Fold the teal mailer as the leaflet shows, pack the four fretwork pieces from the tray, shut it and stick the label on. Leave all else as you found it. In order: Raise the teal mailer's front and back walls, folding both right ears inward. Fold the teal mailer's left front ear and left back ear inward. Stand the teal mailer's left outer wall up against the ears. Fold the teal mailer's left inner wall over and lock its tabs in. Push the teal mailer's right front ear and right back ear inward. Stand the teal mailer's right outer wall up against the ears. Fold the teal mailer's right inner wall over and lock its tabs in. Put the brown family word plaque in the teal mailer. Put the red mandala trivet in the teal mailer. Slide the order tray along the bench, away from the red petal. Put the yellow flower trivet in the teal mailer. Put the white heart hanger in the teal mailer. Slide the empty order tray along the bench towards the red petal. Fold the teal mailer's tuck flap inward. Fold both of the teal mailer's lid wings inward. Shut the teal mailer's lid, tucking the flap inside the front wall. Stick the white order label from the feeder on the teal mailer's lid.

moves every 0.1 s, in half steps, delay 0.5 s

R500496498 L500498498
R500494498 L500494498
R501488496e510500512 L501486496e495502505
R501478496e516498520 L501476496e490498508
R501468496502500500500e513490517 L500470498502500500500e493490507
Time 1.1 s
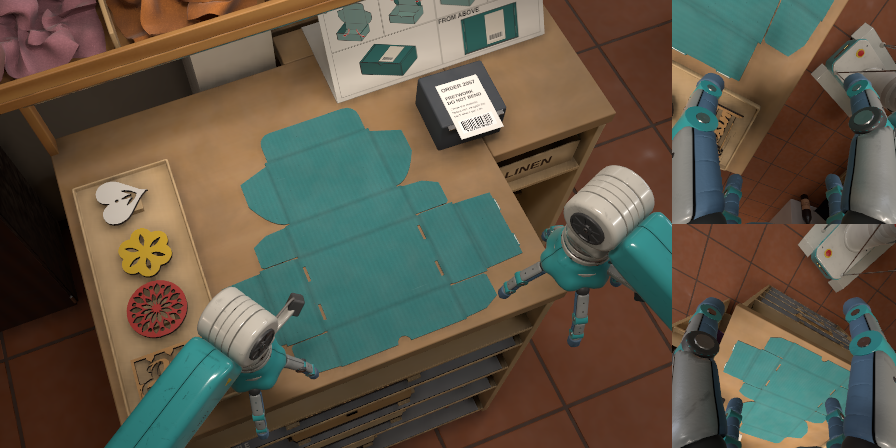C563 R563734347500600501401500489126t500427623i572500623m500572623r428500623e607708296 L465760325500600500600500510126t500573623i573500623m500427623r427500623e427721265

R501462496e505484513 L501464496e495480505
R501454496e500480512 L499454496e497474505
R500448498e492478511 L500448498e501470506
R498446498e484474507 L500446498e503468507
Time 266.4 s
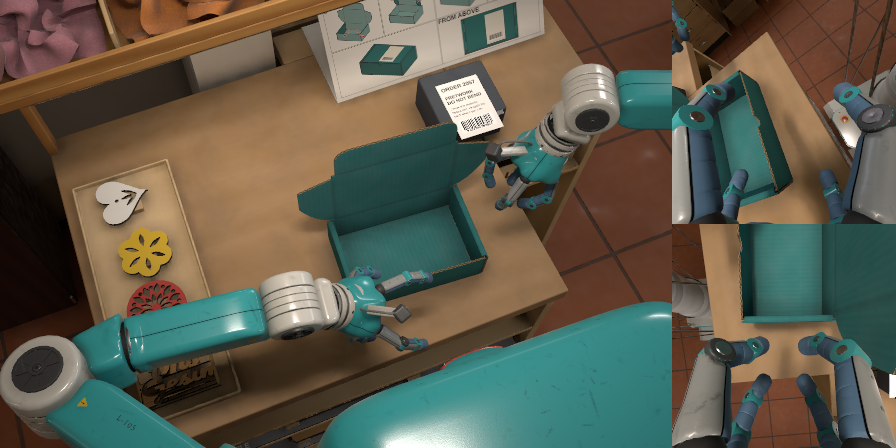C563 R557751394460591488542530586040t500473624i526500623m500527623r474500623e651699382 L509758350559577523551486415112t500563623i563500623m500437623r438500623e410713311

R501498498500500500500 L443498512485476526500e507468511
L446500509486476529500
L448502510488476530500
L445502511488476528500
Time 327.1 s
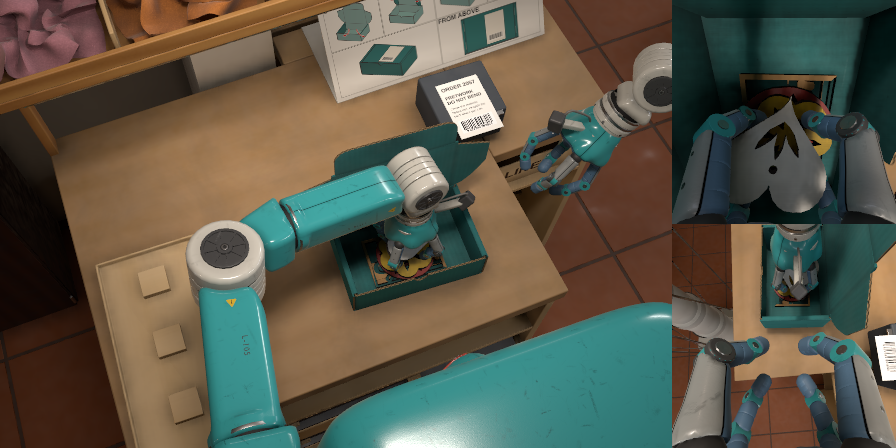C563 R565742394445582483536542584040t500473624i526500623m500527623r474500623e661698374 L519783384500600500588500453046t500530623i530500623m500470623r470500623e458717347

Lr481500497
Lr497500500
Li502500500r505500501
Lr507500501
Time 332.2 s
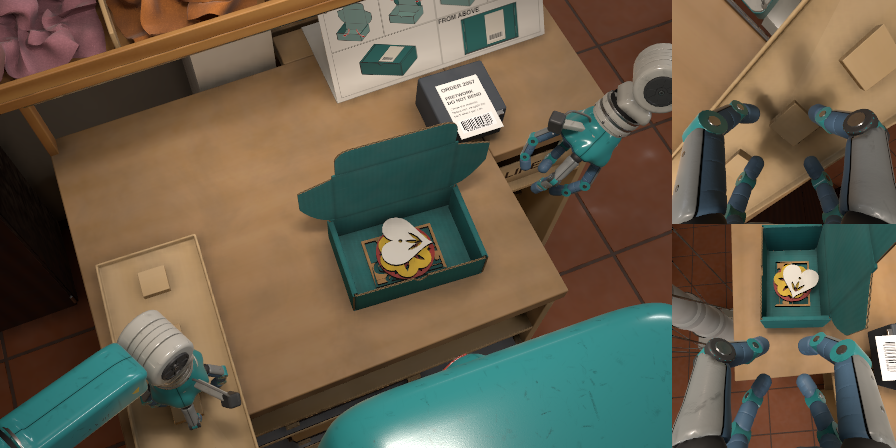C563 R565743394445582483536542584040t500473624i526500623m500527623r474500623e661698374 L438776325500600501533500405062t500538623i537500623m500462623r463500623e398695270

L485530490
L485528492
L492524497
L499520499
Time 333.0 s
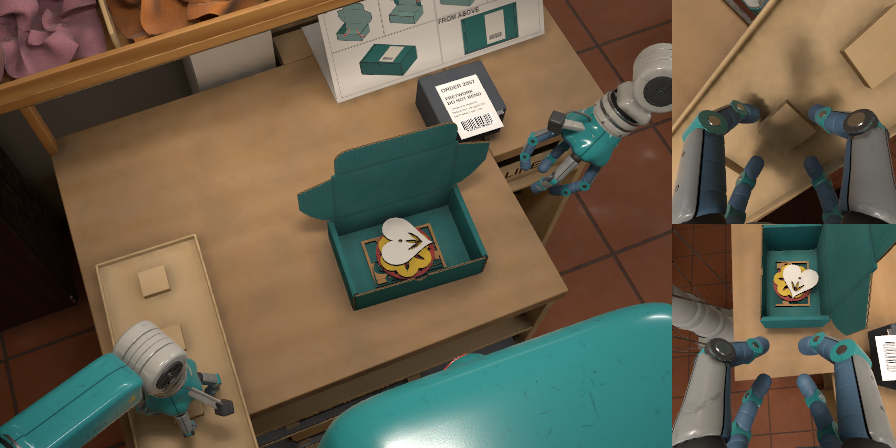C563 R565742394445582483536542584040t500473624i526500623m500527623r474500623e661698374 L435784323500600501533500406062t500538623i537500623m500462623r463500623e398698269

L500498500
hold
Lt500495500i496500500m500505500r504500500
Li495500500
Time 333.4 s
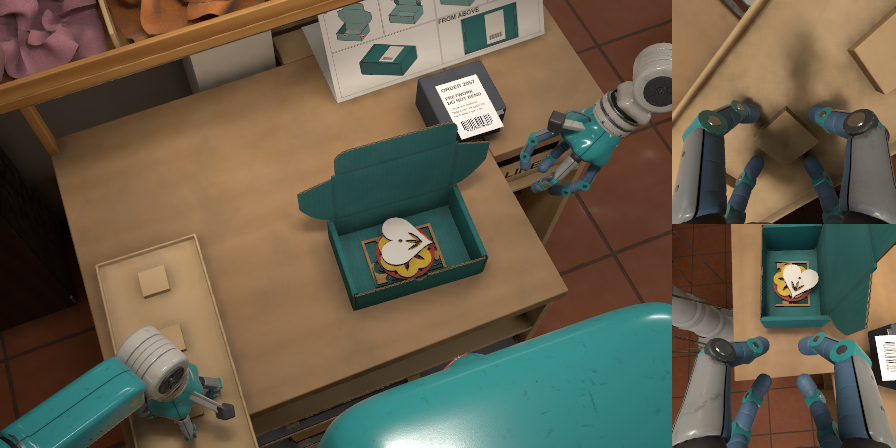C563 R565742394445582483536542584040t500473624i526500623m500527623r474500623e661698374 L435787323500600500533500406062t500538623i537500623m500462623r463500623e398700270

Lt500494500i495500500m500506500r505500500
Lt500494500i495500500m500506500r504500500
Lt500494500i495500500m500506500r504500500
Lt500494500i495500500m500506500r504500500
Lt500499500i495500500m500506500r504500501
Li495500500m500506500r504500501
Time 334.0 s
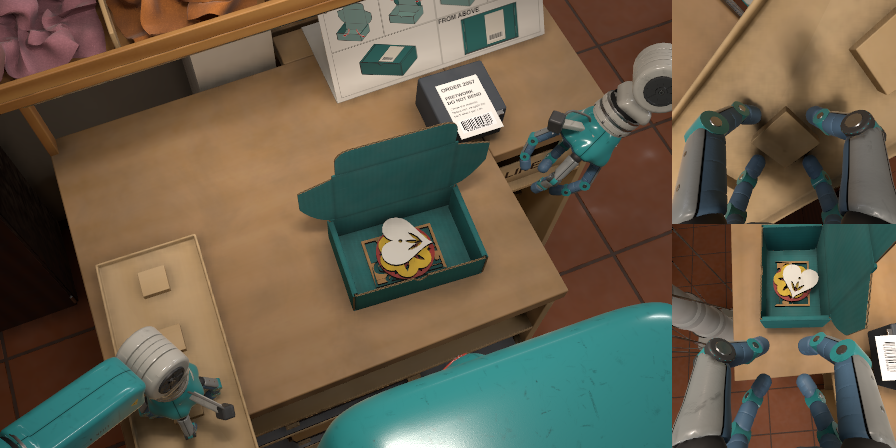C563 R565742394445582483536542584040t500473624i526500623m500527623r474500623e661698374 L435787323500600501533500406054t500534623i534500623m500466623r466500623e398700270

Li495500500m500501499r505500500
Lt500496499i497500499m500505498r504500499
Lt500490497i489500496m500512496r511500496
Lt500485494i482500492m500520492r518500492
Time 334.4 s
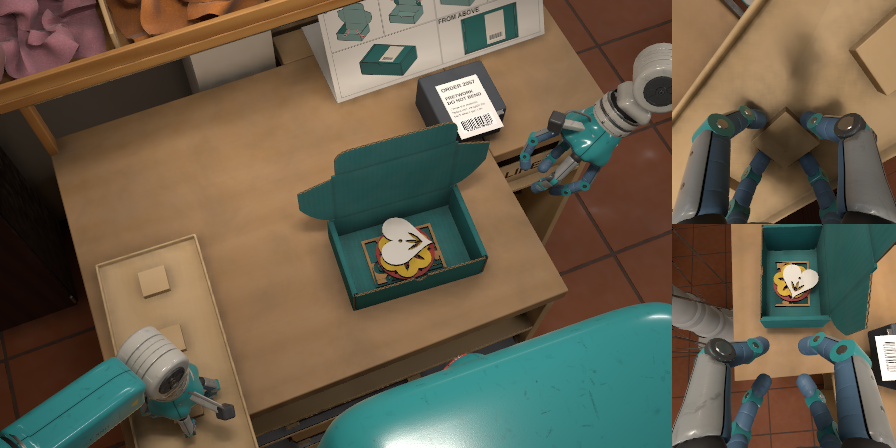C563 R565742394445582483536542584040t500473624i526500623m500527623r474500623e661698374 L435787323500600500533500406042t500528624i529500623m500473624r470500623e398700270

Lt500484494i480500491m500522491r520500491
hold
L500496500
L495496513
L490496531e499500523
L483496549
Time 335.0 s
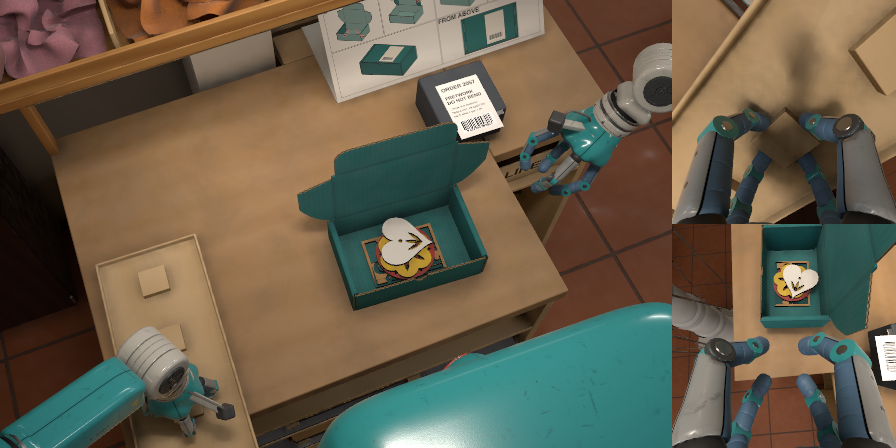C563 R565742394445582483536542584040t500473624i526500623m500527623r474500623e661698374 L435787323500600501533500406038t500527623i526500623m500475623r473500623e398700270

L478496561
L476496566
L476496566
L478496567
L476496566
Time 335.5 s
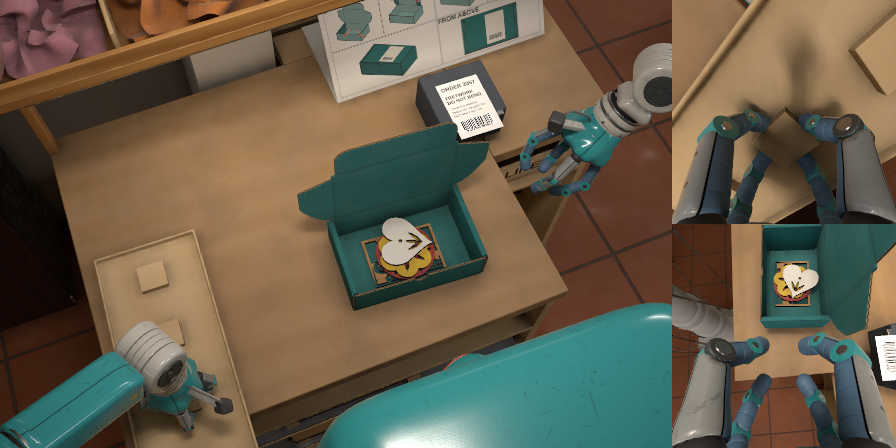C563 R565742394445582483536542584040t500473624i526500623m500527623r474500623e661697374 L433787328500600501533500406038t500527623i526500623m500475623r474500623e398701274

L476496566
L478494564
L481494553
L486496538
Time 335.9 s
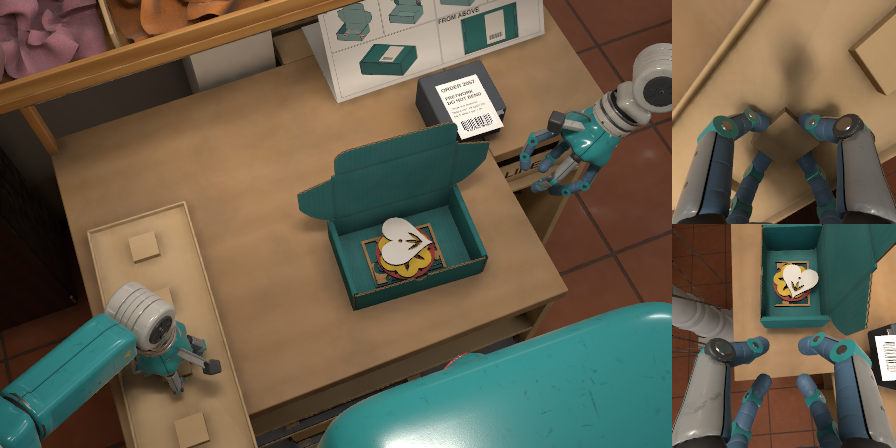C563 R565742394445582483536542584040t500473624i526500623m500527623r474500623e661697374 L428788342500600500533500406038t500527623i526500623m500475623r473500623e399705284

L494496517
hold
hold
hold
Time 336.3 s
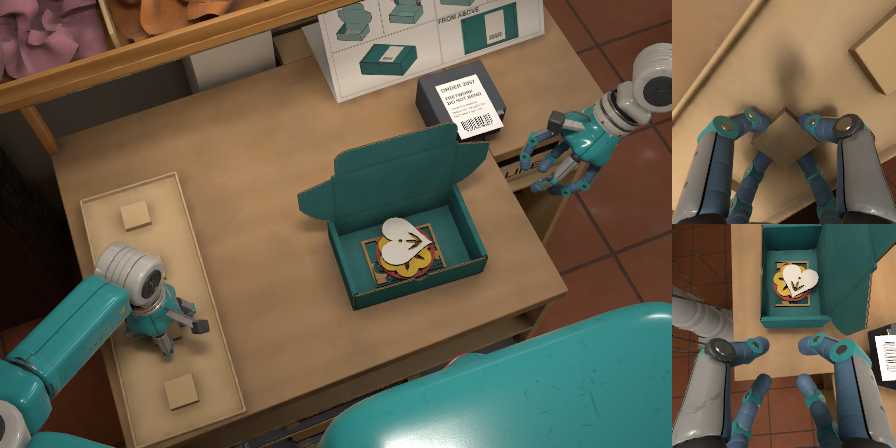C563 R565742394445582483536542584040t500473624i526500623m500527623r474500623e661697374 L423787357500600500533500406038t500527623i526500623m500475623r473500623e401708293

E492498
E468493
E437486
E413481
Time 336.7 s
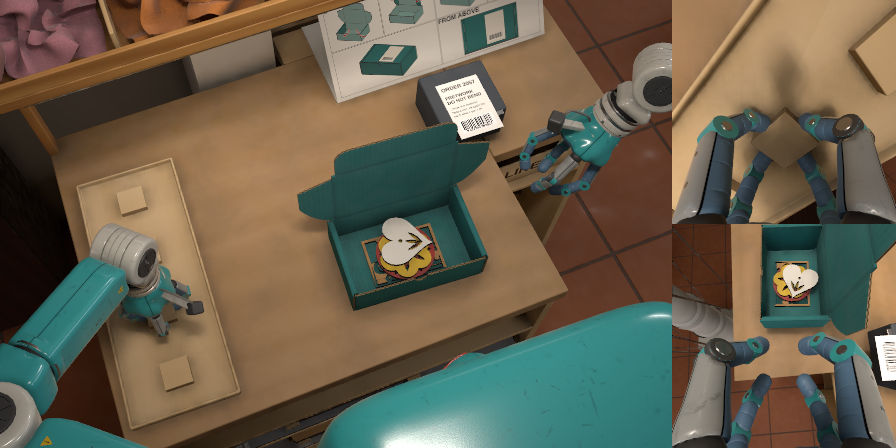C563 R565742394445582483536542584040t500473624i526500623m500527623r474500623e661697374 L421787360500600501533500406038t500527623i526500623m500475623r473500623e401709295

E406480
E422484
E452490
hold
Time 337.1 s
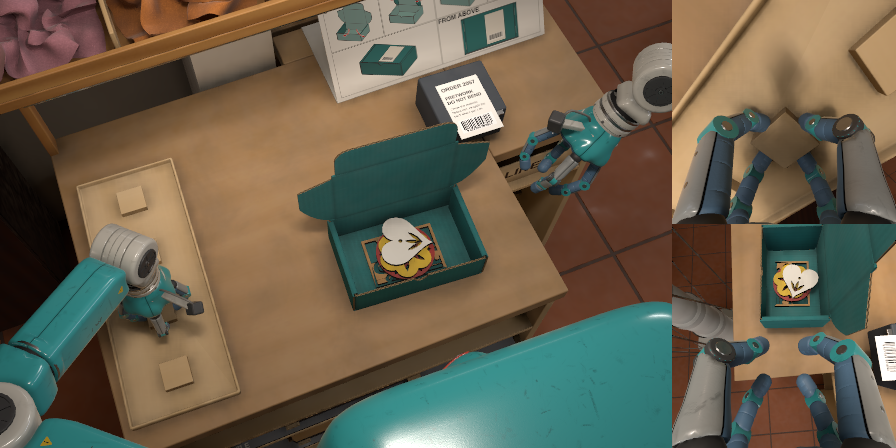C563 R565742394445582483536542584040t500473624i526500623m500527623r474500623e661697374 L421788360500600501533500406038t500527623i526500623m500475623r473500623e401709295

hold
hold
hold
hold
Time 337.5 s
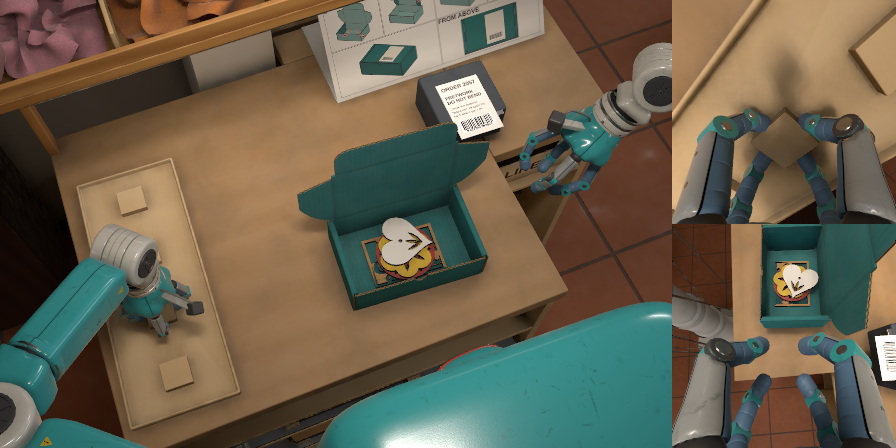C563 R565742394445582483536542584040t500473624i526500623m500527623r474500623e661697374 L421788360500600501533500406038t500527623i526500623m500475623r473500623e401709294

hold
R492492510497500509500t500502499i498500499m500498499r502500499 Lt500490496i487500495m500514494r513500495
R482486521495500521500t500506498i492500498m500492498r507500498 L500494500t500498499i497500499m500503499r503500499
R480482527493500525500t500503499i497500499m500497499r503500499 L500480500t500501500i501500500m500499500r499500500
R480482527493500525500t500505499i493500498m500493498r507500498 L501464498t500502500i502500500m500498500r498500500
R478482526493500525500t500498501i503500501m500503501r498500501 L501456498t500503500i503500500m500497500r497500500
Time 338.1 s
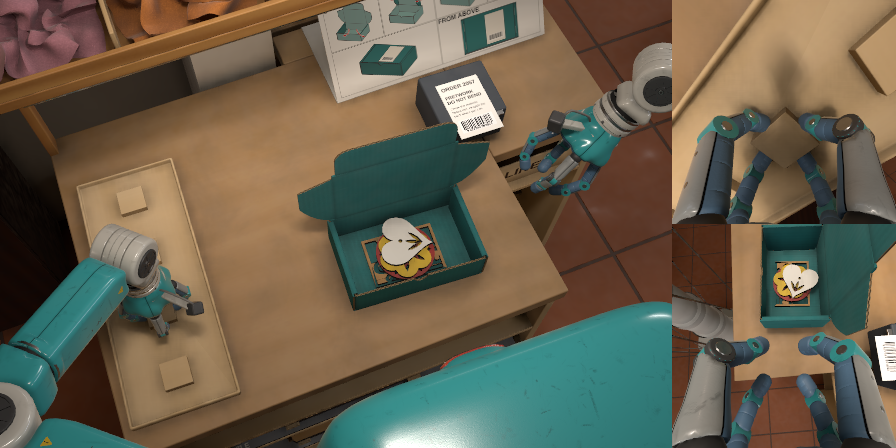C563 R565742394445582483536542584040t500473624i526500623m500527623r474500623e661697374 L421788360500600501533500406038t500527623i526500623m500475623r473500623e401709294

R478484526494502523500 L504458499499498497500t500503500i504500500m500495500r497500500
R478484526494500523500 L519464511500488481500
R478484526493500525500m500502501 L537470521504478465500
R479482524493500525500 L546472526504474457500r499500500
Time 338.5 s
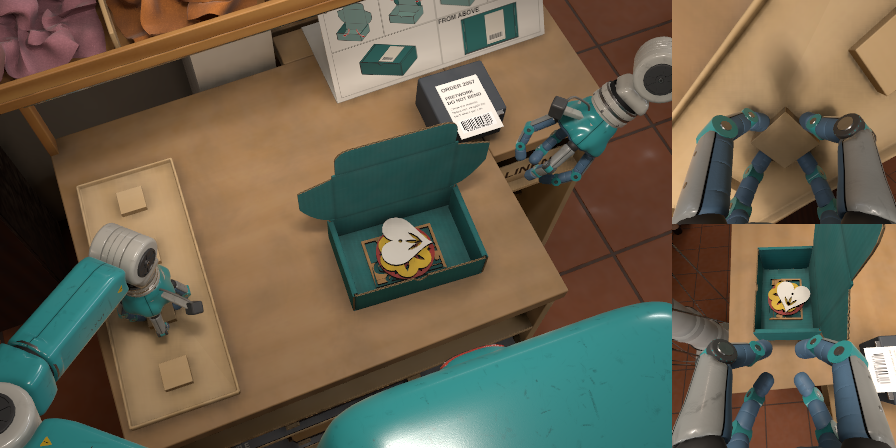C563 R561740399434572479529550582032t500477622i522500622m500522622r478500622e660702375 L421785360500600501533500406042t500529623i527500623m500473624r472500623e401707294

R479482524493500525500 L546472526503474454500i501500500
R478484526494500523500 L547472525503474454500e500508500
R481486525493502521500 L547472525505472455500
R488488515495502513500 L548472527506472453500
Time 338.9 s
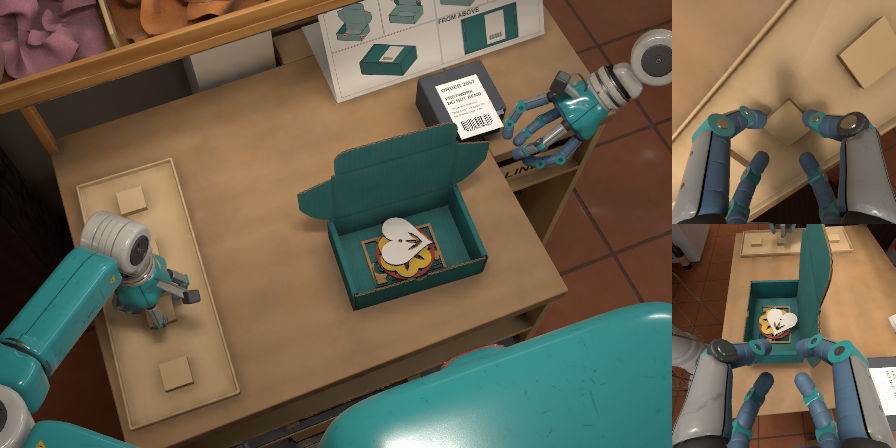C563 R556736405422558476519558579036t500475623i524500623m500524623r476500623e657708377 L424777362509600501539498408049t500531623i531500623m500469624r469500623e401705293

L552472527504472451500
R499496497501500503500 L552470527504470451500
L552470527504470451500
R501498496500500500500 L554470527505470449500
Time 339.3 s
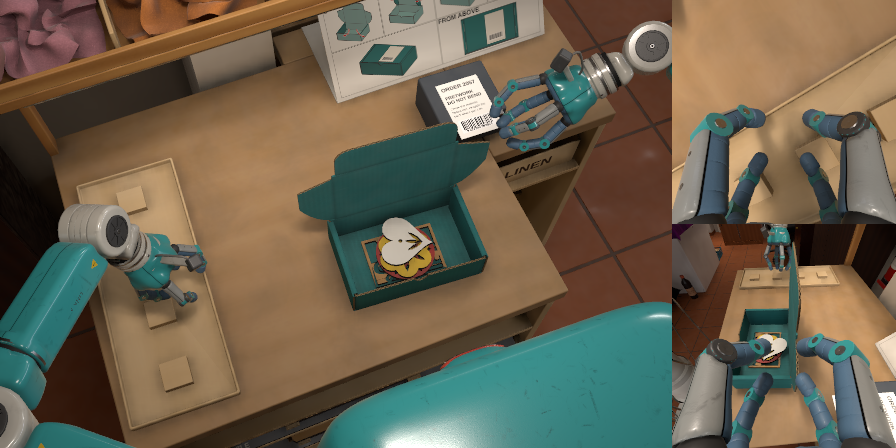C563 R551733411413542474508565576036t500475623i525500623m500525623r476500623e654715380 L435771368541591509553484417050t500531623i532500623m500468624r469500623e401707293

L554472527505470449500
L554472527504472451500
L554470527504472451500
L556472528504470451500
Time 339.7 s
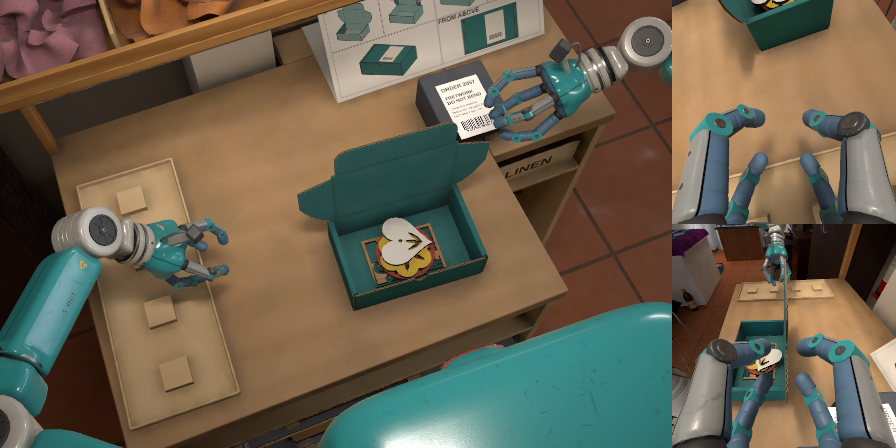C563 R549732412411537473505566575036t500475623i525500623m500525623r476500623e653717380 L447765375567570523561465429050t500531623i532500623m500468624r468500623e401714291

L551474524505472455500
L531482513504482472500
hold
hold
